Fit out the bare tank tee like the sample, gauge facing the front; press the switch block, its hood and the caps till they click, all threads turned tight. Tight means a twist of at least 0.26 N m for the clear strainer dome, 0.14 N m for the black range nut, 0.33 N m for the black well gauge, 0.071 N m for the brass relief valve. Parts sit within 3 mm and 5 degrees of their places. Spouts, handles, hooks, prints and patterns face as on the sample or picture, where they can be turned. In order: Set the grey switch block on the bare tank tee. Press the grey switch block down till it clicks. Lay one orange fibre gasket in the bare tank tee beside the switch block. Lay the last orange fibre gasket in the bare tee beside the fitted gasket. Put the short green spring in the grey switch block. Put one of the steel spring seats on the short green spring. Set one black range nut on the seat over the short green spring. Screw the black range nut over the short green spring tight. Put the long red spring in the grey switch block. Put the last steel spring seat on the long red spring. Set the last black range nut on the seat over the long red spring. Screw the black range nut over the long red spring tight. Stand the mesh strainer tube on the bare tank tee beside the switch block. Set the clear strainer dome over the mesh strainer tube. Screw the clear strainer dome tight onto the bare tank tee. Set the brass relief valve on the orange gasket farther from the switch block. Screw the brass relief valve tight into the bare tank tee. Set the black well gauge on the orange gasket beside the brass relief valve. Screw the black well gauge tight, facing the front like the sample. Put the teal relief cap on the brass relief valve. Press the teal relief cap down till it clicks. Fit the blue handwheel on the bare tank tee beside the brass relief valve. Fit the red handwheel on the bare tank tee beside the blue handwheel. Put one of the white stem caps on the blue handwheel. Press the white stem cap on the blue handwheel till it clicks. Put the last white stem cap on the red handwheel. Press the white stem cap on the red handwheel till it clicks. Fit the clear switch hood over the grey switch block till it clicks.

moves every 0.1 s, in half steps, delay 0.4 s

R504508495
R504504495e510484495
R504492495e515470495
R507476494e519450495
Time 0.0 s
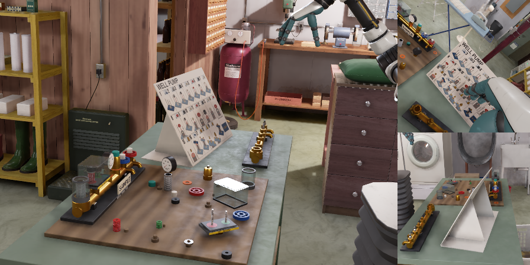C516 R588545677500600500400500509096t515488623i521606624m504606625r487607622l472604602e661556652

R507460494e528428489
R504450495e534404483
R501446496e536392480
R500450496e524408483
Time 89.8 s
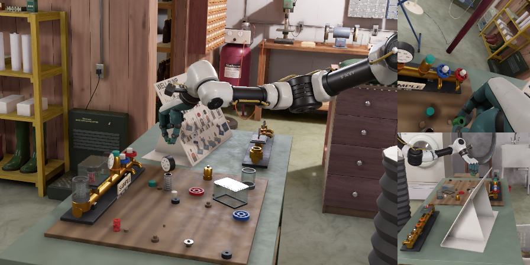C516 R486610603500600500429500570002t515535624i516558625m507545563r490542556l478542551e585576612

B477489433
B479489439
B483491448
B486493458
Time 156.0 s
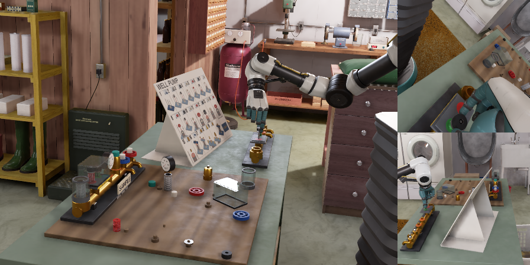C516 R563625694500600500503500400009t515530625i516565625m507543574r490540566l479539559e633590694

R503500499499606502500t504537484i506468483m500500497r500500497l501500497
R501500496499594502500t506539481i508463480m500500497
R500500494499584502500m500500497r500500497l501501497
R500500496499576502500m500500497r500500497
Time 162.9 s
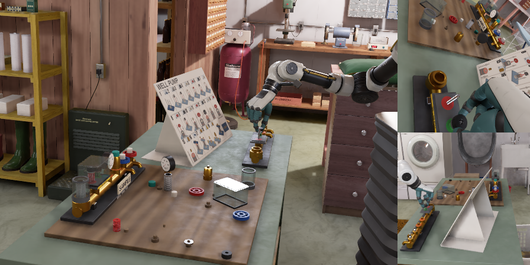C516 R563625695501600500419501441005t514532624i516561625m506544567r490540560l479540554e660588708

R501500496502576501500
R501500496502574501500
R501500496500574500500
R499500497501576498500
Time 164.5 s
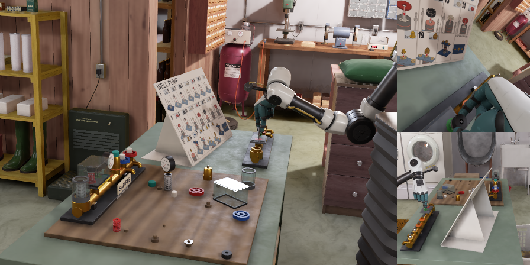C516 R563625695500600500485500599006t514532623i516561625m506545563r490542556l478542551e640612658

R497498497500498500500t501510497i501490497
R497498497500492500500t499499500i500501500
R497498497500478500500t499497500i500503500
R499500497498446499500t500495500i500504500
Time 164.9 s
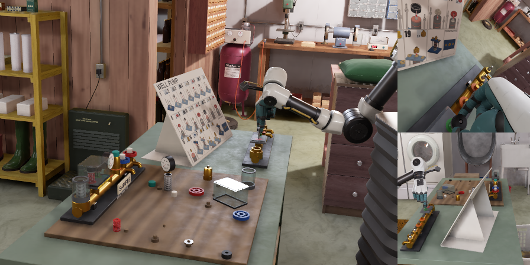C516 R564625695500600500493500600006t515532624i516561625m506545563r489543556l478542551e638611657

R501502498501414498500t501494500i500506500m500498504r500498503l501498504
R503502499500394500500t501496500m500499504r501497504l500499503
R503500497500390500500t500499500i500502500m500498507r500498506l501498506
R503500497500392500500m500499507l500499503
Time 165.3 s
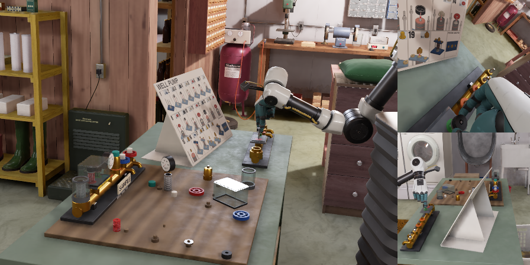C516 R563625695500600500487500599010t514529624i515563625m506545563r489543556l478542551e639612658

R501500496500390500500m500500506r500500502l500500503
R500502496497390501500r500500502l500500502
R500502494497390501500m500501502r500500502
R500500494497396501500r500500502
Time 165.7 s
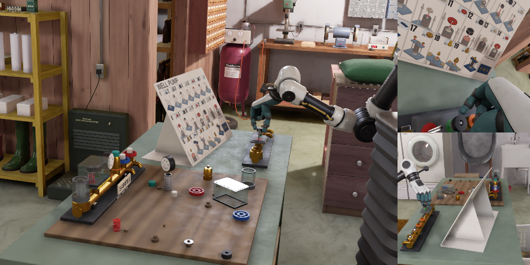C516 R563625695501600500429501571017t515525624i515569625m506544567r490540560l478540555e653613672

R500500496498402499500r500500502l501500501
R498500499498406499500r500500502
R498500499498406499500
R498500499499404502500
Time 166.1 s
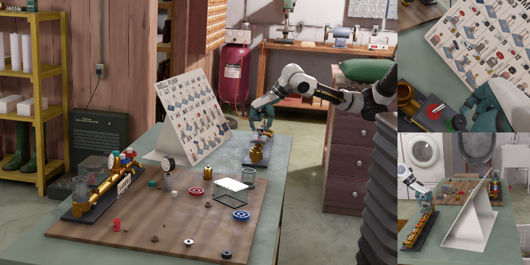C516 R563625695501600501400501503016t515525624i515569625m507544573r490540564l478540558e665599699

R498500499499400502500
R498500499500396500500
R499500497500392500500
R500500496498408499500
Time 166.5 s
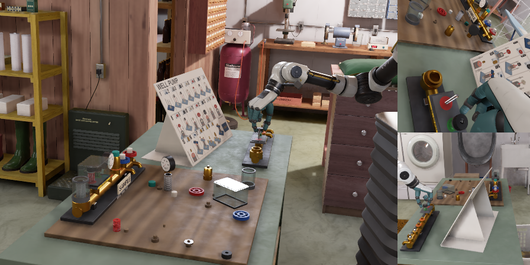C516 R564625694501600501415502447016t515525624i515569625m507544574r490540566l479540559e660588708

R502500494499446497500
R503500497501480498500
hold
hold
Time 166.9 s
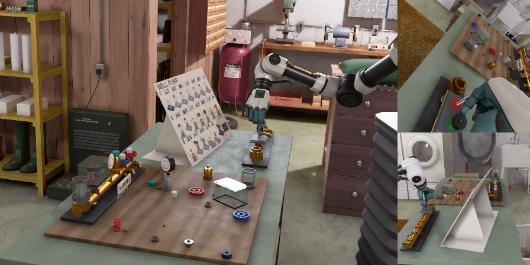C516 R563625695499600501470501405016t515525624i515568625m507544574r490540566l479540559e641590699

hold
hold
R501502498t500503501i500496500
R501504498
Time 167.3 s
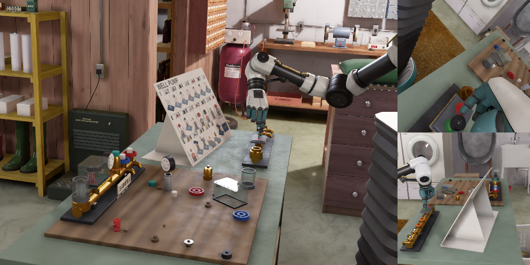C516 R563625694500600500503500400016t515525624i515568625m507544574r490540566l479540559e633589694

R503504499t500504500i500495500
R503502499502502501500t500505500i500495500
Rt500505500i500495500
R503500499500506500500i499500500
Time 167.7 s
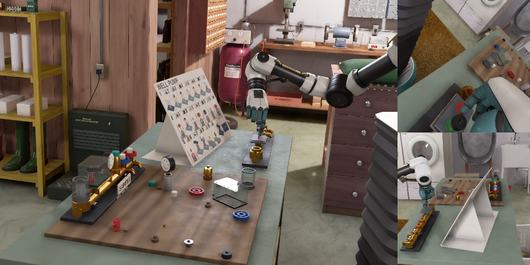C516 R563625694500600500503500400015t515526624i516568625m507544574r490540566l479540559e633589694

R503500499500528500500t501513496i502485495m500500499r500500499
R501502498500556500500t503527488i505471487m500500497r500500497l500500498
R501502498500570500500t505537481i508461479
R503500499499574502500m500500497r500500497l501500497
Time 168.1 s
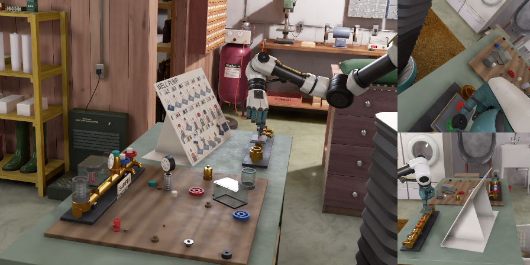C516 R563625694500600501502501400009t515530625i515563626m507544574r490540566l479540559e634590694

R503500497499574502500t506537482i506462479m500500497r500500497
R501500496500574500500i507462479m500500497l501501498
R501500498500574500500m500500497r500500497l500500498
R501500498500574500500
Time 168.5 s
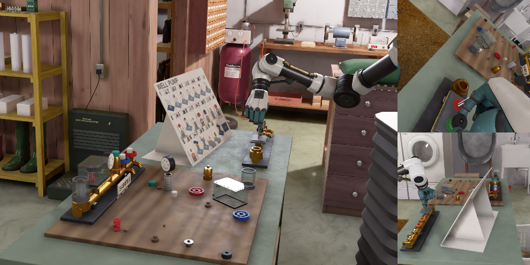C516 R563625695500600501471501404005t514532624i517562625m507544571r490540564l479540558e643590700

R501500496501574503500m500500497r500501497l500500498
R501500496502576501500
R501500498500574500500t508537482m500500497r500501498l500501498
R499500497500574500500
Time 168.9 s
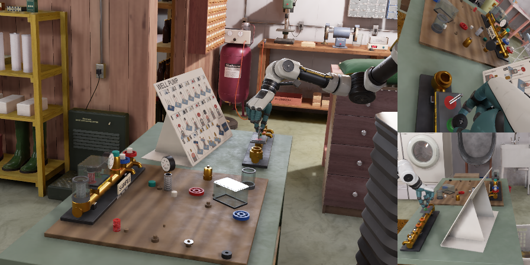C516 R563625695501600500427501431005t513533624i516562625m507544568r490540561l479540555e658588708

R499500497502576501500m500501498r500501498l500501498
R500500496502576501500
R500500496502574501500
R500500496501574498500t506537481r499502499
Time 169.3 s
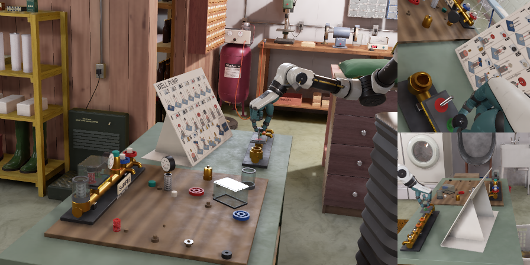C516 R563625695501600500405501470005t513533624i516562625m507544565r490541558l479540553e665591706

R499500497501574498500
R499500497501574498500
R499500497503576499500
R499500497503576499500
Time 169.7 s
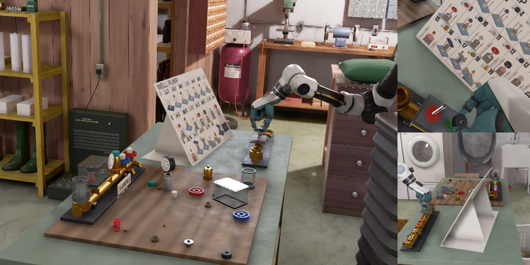C516 R564625695500600500404500527006t515533624i516562625m507545563r490542556l478541551e663605692

R499500497501574498500
R499500497500574500500
R499500497500574500500
R499498497501570498500
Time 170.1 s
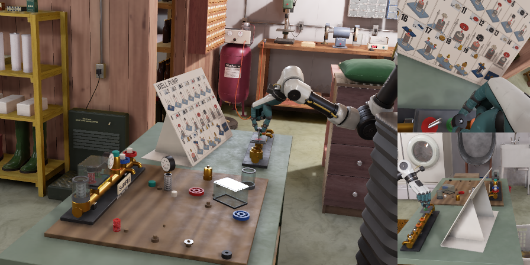C516 R564625695500600499429501571006t515532624i516562625m507545563r490543556l478541551e654613672

R499498497501546498500
R499498497501520498500
hold
hold
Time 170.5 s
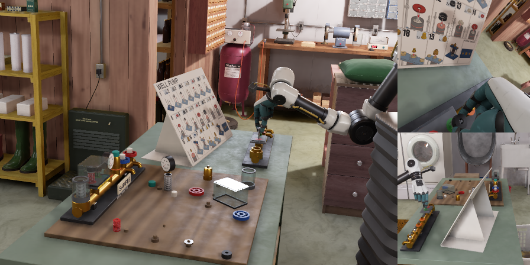C516 R564625695500600499467501594006t515532624i516561625m507545563r490543556l478541551e643613660

Rt505529487i505471486
Rt502510497i502489497
R501498498499492502500t500499500i500501500
R501498498499478502500t500497500i499503500
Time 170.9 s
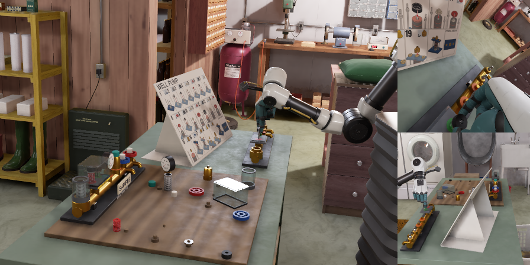C516 R563625695500600500493500600006t514532624i516561625m507545563r490543556l478541551e638611657

R501500498500446500500t500496500i499505500
R501502498501416498500t500494500i499507500m500498503r500498504l500499504
R503502499500396500500t501495500i500504500m500499506r500499504l500499503
R503500497500390500500t501498500i500501500r500498507l501498506
R503500497500390500500m499500506r500500504l501500503
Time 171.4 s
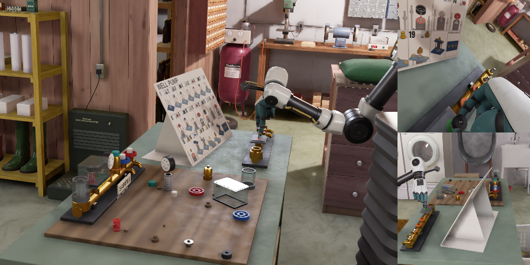C516 R563625695500600499487501599010t514529624i516563626m507545563r490543556l478541551e639612658

R501502496500390500500m499500506r500500504l500500503
R500502496498390499500r500500502l500500502
R500502494498392499500r500500502
R500500494497398501500
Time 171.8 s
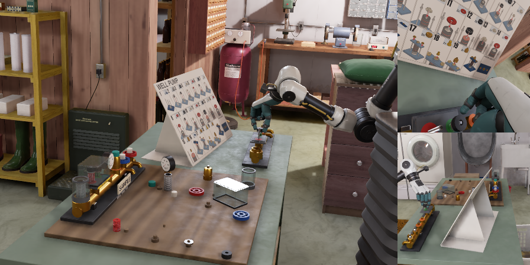C516 R563625695501600500430501571017t515524624i515569626m507544568r490541560l478540555e653613672

R500502496497402501500r500500501l501500501
R498502499498406499500r500499501
R498500499498406499500
R498500499498404499500r500499501
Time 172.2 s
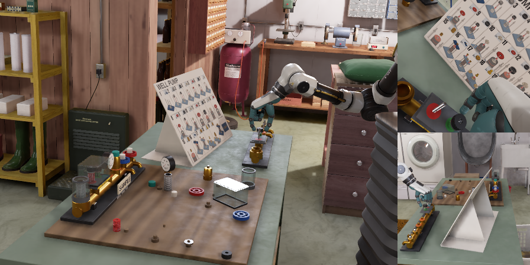C516 R563625695501600501401501512016t515525624i515569626m506544573r490541564l478540558e664599699

R500500500498402499500
R501500498498396499500
R499500497500392500500
R500500496500406500500
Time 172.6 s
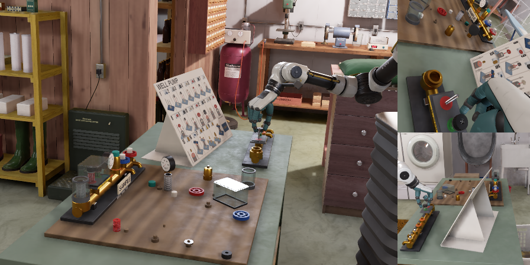C516 R564625694501600501420502440016t515525624i515569626m506544574r490541565l479540559e660588708

R500500496500444500500
hold
R504502500
hold
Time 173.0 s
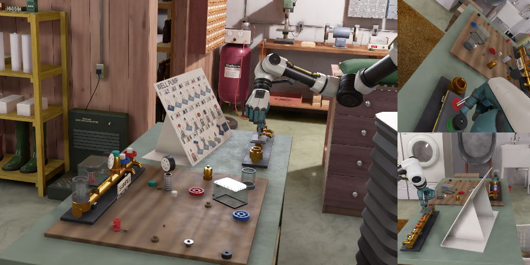C516 R564625695501600501469501405016t515525624i515568626m506544574r490540566l479540559e641590699

hold
hold
Rt500504500i500495500
hold
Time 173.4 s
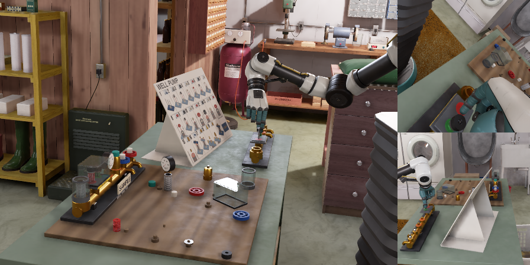C516 R563625694500600500503500400016t515525624i515568626m506544574r490540566l479540559e633590694

Rt500504500i500494500
Rt500504500i500494500
Rt500504500i500496500
R503502499500506500500t501506498i501491497
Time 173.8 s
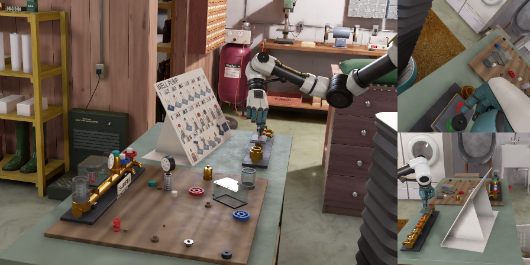C516 R563625694500600500502500400015t515526624i515568626m506544574r490540566l479540559e633590694

R503502499500530500500t502521493i504477491m500500498r500501498l500500498
R502502501500556500500t505534485i507465482m500500497r500500497
R502500501500570500500t505537482i507463479l501500497
R503500499500572500500t507538482i507462479m500500497r500500497
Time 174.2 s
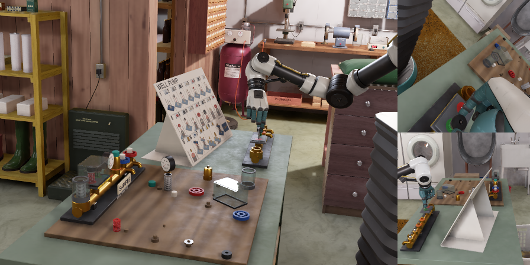C516 R563625694500600500502500400009t515529625i515563626m506544574r490540566l479540559e633590694

R501500498499556502500m500500497r500500497l501501498
R501500498501538503500m500500497l500500498
R500500500502528501500t510537482m500500497r500500497l500500498
R498500499500526500500
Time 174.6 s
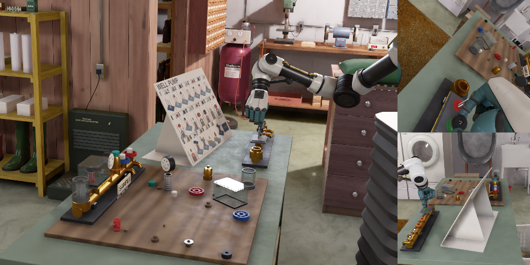C516 R563625694501600500478501403006t513531624i516561625m506544572r490540564l478540557e643590700

R500500500500526500500t511537482m500500497r500501497l500501498
R501500498500526500500
R501500498502526501500m500500497r500501498l500501498
R501500498502524501500
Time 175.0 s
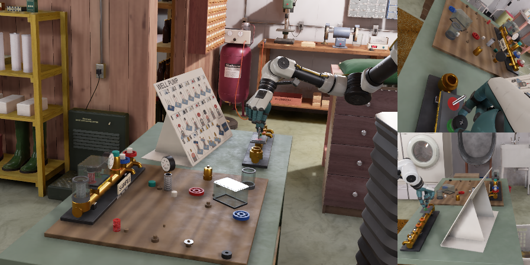C516 R564625694501600500444501417006t511532623i516561626m506544568r490540560l479540554e652589705

R501500498500524500500
R501500498500524500500m500501499r500501499l500501499
R501500498500498500500
Rt512537481r500501499
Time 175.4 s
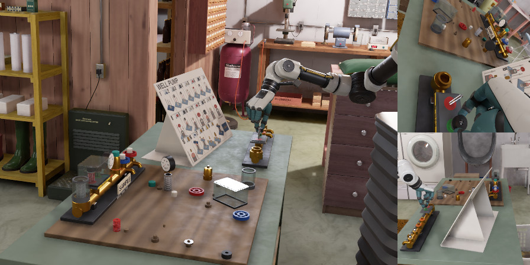C516 R563625694501600500430501429006t512532624i516561626m506544565r490541558l478541552e657588707

hold
hold
Rt512537481r499501500
hold
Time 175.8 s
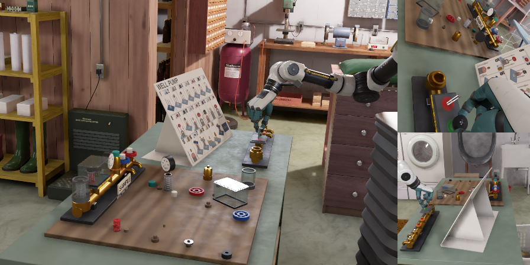C516 R563625694501600500423500436006t511532623i516561626m506545563r490542556l478542551e659588708

R501500498500510500500
R501500496500524500500
R501500496502532501500
R501500498502532501500t514537481i507463479
R501500498500494500500
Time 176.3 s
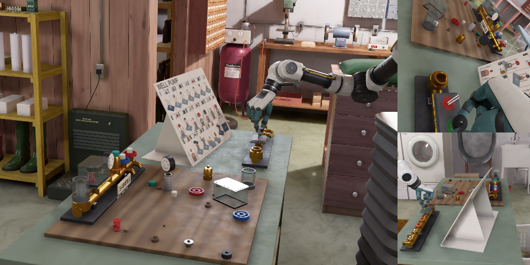C516 R563625694501600500425500433006t512532623i516561626m506545563r490542556l478542551e658588708

hold
hold
hold
hold
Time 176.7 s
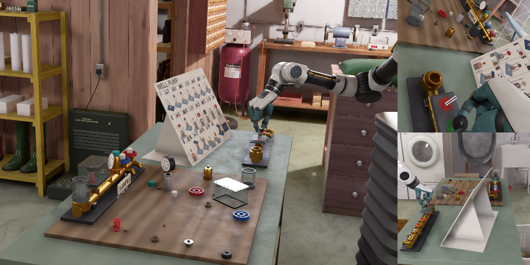C516 R563625694500600500415500448006t510532623i517561626m506545563r490543556l478542551e662588709

R501500496500512500500
R501500496500524500500
R501500496500530500500t514538481i508463480
R501500496500528500500
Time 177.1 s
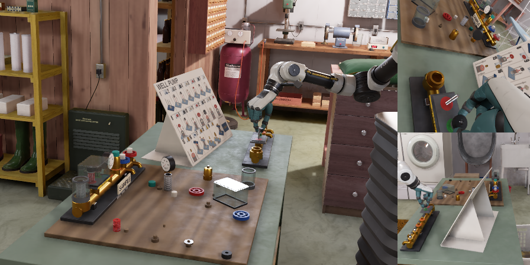C516 R563625694501600500419500441006t513532624i516561625m506545563r490543556l478542551e661587709

R501500496500518500500
hold
hold
R501500496500500500500
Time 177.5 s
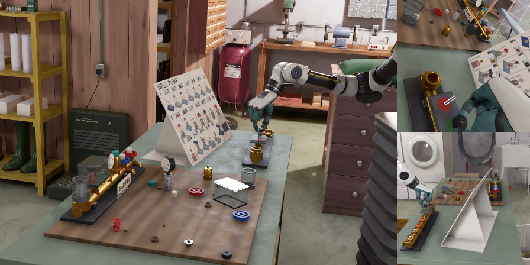C516 R563625694501600500413500451006t513531624i516561626m506545563r490543556l478542551e663588709

hold
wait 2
Rt510533485i507468484
R502498494500502500500t504515495i502486495
R502486494t500499500i500501500
